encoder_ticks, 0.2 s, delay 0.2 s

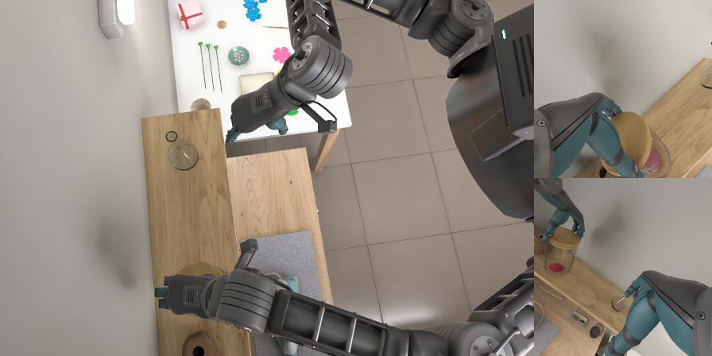R joints 101 44 -68 110 70 -105 68, 521 -167 765, 0 -1 -100, 98 -18 1, 61, tips 15 -5 124, 15 98 126, 6 44 74, -10 41 66. L joints 104 16 -89 55 -92 67 -162, 721 56 704, -2 0 -100, -92 39 2, 96, tips 16 12 123, 21 -98 125, 3 -99 125, -13 -94 122. Torso joints 625. Base. Camera 601 108 1536, -9 -24 -97, -93 36 0
3193,2549,1272,3301,2847,859,2827,61,15,-5,124,15,98,126,6,44,74,-10,41,66,3231,2229,1032,2670,1006,2809,203,96,16,12,123,21,-98,125,3,-99,125,-13,-94,122,625,0,0,2048

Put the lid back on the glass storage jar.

3194,2547,1272,3300,2847,858,2827,60,15,-4,124,15,98,126,6,44,74,-10,41,66,3240,2223,1037,2656,1013,2823,196,96,15,31,112,21,-123,114,3,-121,117,-13,-120,114,626,0,0,2048
